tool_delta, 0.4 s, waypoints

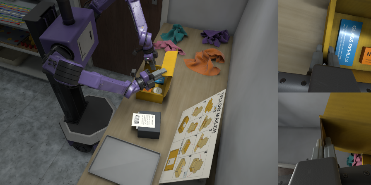R 136 754 778, 88 -17 45, 22 97 -6, 6. L 103 907 979, 30 95 -8, -27 0 -96, 13. Base. Camera 1766, 1 76 64, 100 -1 0

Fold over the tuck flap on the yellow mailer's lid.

R493497490497501502494 L500500501500500501487
